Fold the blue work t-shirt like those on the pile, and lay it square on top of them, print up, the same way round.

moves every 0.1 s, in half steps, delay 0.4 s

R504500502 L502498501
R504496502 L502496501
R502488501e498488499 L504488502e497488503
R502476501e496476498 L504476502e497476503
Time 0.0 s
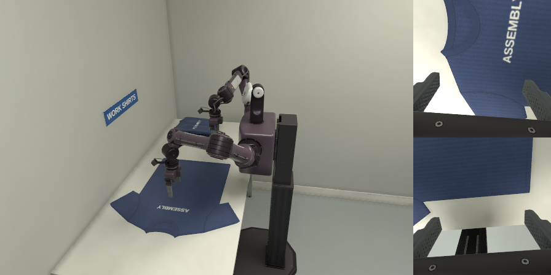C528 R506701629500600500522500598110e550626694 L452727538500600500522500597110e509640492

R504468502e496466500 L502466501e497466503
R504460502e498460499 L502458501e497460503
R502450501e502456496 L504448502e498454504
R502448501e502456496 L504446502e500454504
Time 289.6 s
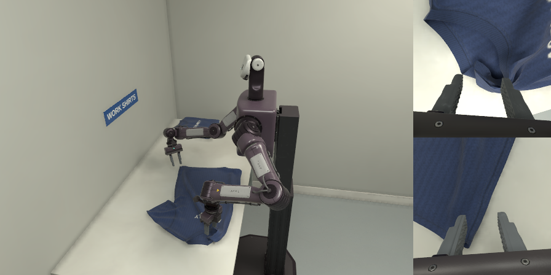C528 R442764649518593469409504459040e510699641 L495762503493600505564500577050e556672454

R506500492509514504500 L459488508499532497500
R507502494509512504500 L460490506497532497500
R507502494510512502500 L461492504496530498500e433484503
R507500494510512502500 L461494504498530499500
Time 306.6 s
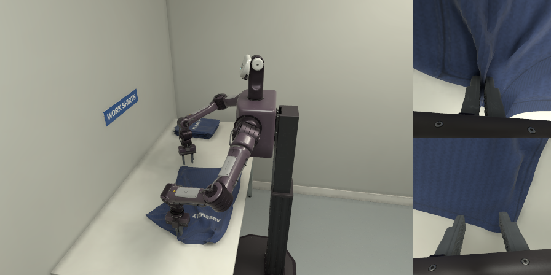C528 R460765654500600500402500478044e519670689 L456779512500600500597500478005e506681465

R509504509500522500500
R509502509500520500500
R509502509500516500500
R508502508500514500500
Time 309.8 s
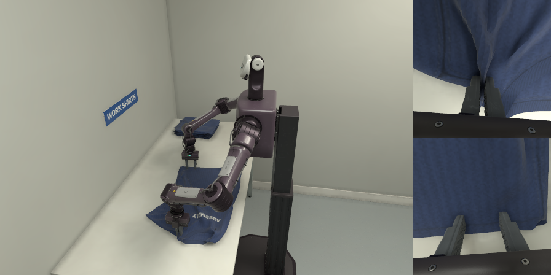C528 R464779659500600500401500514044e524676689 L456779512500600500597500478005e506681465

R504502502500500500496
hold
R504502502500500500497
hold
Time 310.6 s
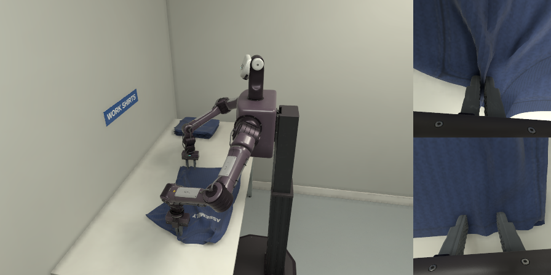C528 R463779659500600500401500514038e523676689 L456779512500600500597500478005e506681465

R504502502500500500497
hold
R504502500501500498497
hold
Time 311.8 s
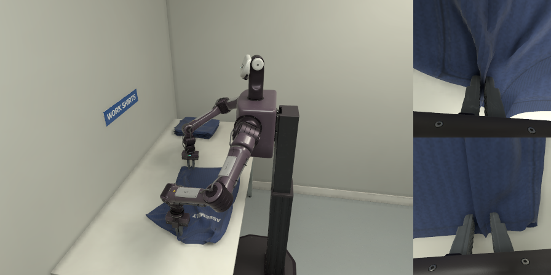C528 R463779659499600500401500514021e524677689 L456779512500600500597500478005e506681465

R504502502500500500497
hold
R504502502501500498497
hold
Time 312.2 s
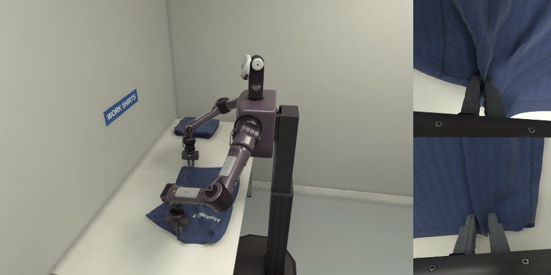C528 R463779659500600500401500514015e523676689 L456779512500600500597500478005e506681465

R502502501500500500497
hold
hold
hold
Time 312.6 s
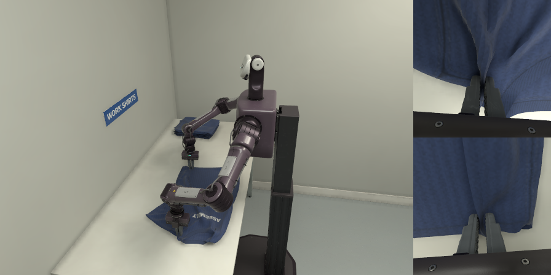C528 R463779659500600500401500514009e523677689 L456779512500600500597500478005e506681465

hold
R504490502501500503500 L501490503
R505480504502500505500 L499478502501500503500
R504472506502500510500 L497470503501500507500
R505468504502500510500 L498466504501500507500
R504466506502502510500 L497462503501500507500
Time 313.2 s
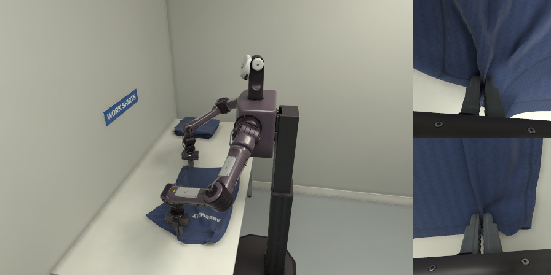C528 R463779659500600500401500514004e523677689 L456779512500600500597500478005e506681465

R501464507503502512500 L494460504503500508500
R501462507503500512500 L491458505503500508500
R501458507503500512500e520476520 L491456505500500509500
R500456509502502514500 L491454505502500510500
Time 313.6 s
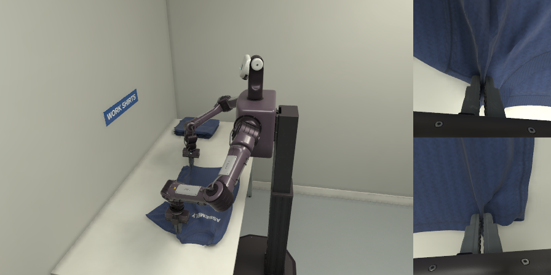C528 R464773660494600501401494514004e528674693 L455773513496600501597504477005e507678463

R500454511502502514500 L489452506504500511500
R500452511502502516500 L488450508504504511500
R498450510503502517500 L485448509503506512500
R497448512503504517500 L481446509504504515500
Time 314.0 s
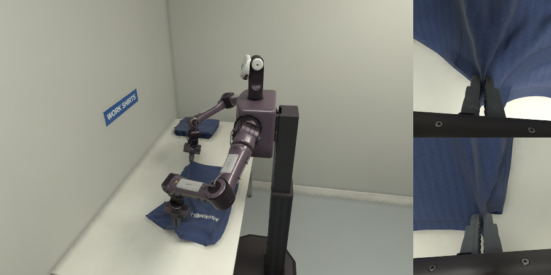C528 R464765662485599504402484514004e533670698 L453764514490599502597510478005e508673460

R493446515503504517500 L479446508506504516500
R491444516503504517500 L478444510506506516500
R489442515503504517500 L475442513506508516500
R486440516505506518500 L470440513506506516500
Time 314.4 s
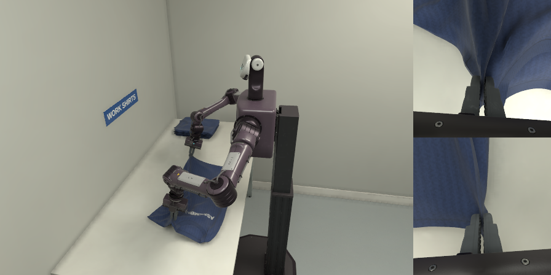C528 R463754664473596506405473515004e540665702 L450753515482598505595519476005e510667457

R484440517504506519500 L470440513506506516500
R481438518504504519500 L467438514506506516500
R480438520504504519500 L467438514505506518500
R478436519504504519500 L465438515505506518500
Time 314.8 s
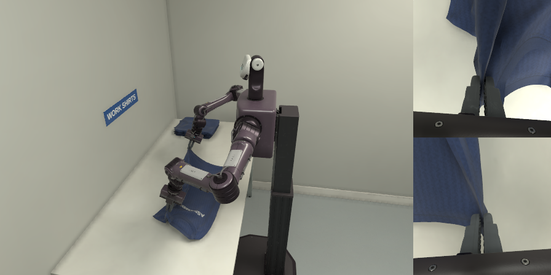C528 R461742667461592510410460518004e546661705 L445741518470595510591531473005e512661454

R478436519504504519500 L465438515505508518500
R476436520504506521500 L462436516505508518500
R476436520504506521500 L462436516507506518500
R475434517504504521500 L464438517507506518500
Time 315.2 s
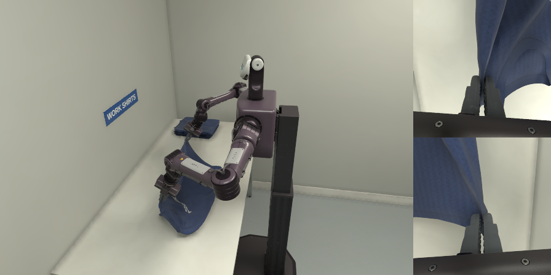C528 R457729671449585515418447519004e552657706 L437728521459590516585544470005e513656453

R477436518506504520500 L462436516507506518500
R477436516504504519500 L462436516507504518500
R477438516505502518500 L463438514505500518500
R476436515505502518500e500486500 L463438514506498516500
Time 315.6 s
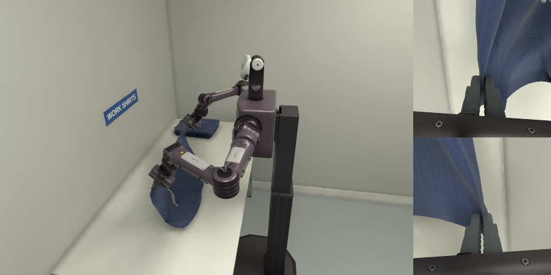C528 R451715675437575519428434521004e556654707 L428714524449583522577556468005e513654453

R474438515504500515500 L461440513506496516500
R474438515504500515500 L461440513506496516500
R474440515506500516500 L463440514506496516500
R474440515506500516500 L463440514506496516500
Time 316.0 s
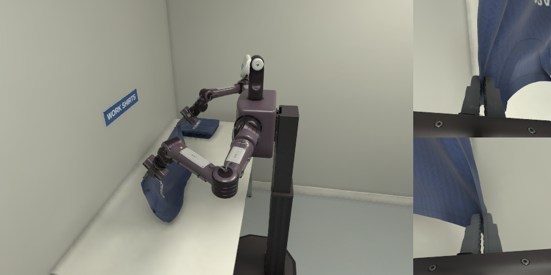C528 R445701679427565523438424520004e558652708 L420700528439574527568567469005e512655453

R472442514504500515500 L463442514506496516500e472514518
R471442516504500515500 L461442513504496515500e466512522
R472444514504500515500 L461444513504496515500
R472446514504500515500 L463446514506496516500
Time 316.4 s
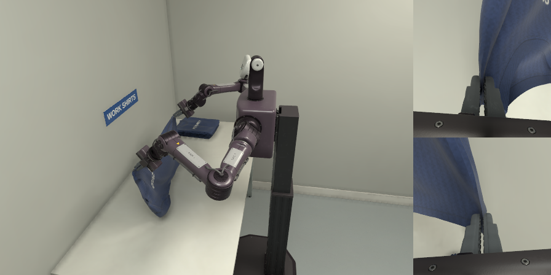C528 R439688682421555526448416517004e558650708 L410687531430565529560576474005e507659456

R470446513505500513500 L464448512506496516500
R470448513505500513500 L465448511504496515500
R473450512505500513500 L465450511505496513500
R473452512503500512500 L466452513505496513500
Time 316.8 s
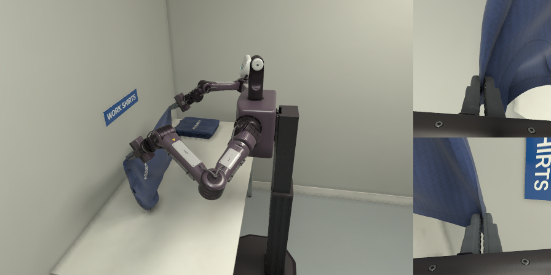C528 R432675686415545527457411514004e557649708 L401675534422556529552583479005e500662460

R473452512502500514500 L468454512505496513495
R474454510503500512500 L469456510505496513500
R475458511504502511500 L469458510505496513500
R476460509504500511500 L472460509503498512500
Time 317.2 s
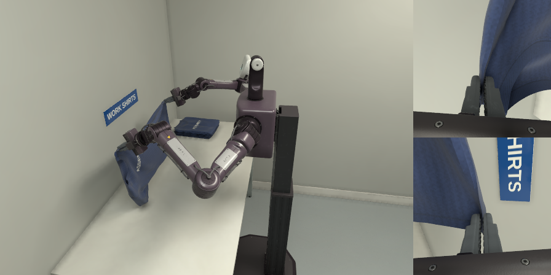C528 R425664689411536529466407510004e554649707 L393664537416546529543589484005e495664465

R477462507504500511500 L473462507504498511500
R479464508504500511500 L474464508504498511500
R480466506502500510500 L476468509504498511500
R482470507502500510500 L479470508503498508500
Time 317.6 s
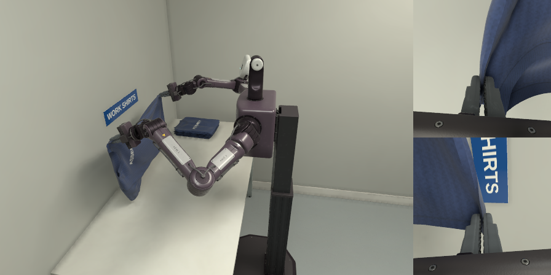C528 R418655691408527530474404508003e550649707 L385655540411537528535593488005e490665469

R482472505503500508500 L482472507503498508500
R485476504504500506500e482492496 L482474505503498508500
R489478504501500507500e486494496 L486478502502498505500
R495484502 L496486500502498505500
